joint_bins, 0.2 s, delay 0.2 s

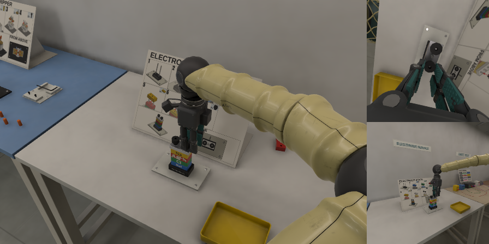R joints 117 28 66 99 112 76 -32, 740 -35 143, 0 0 -100, 100 10 0, 23. Torso joints 581. Base. Camera 200 -351 744, 65 41 -64, 54 -84 1

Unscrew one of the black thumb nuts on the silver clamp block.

122 128 136 124 124 134 50 1 128 128 128 128
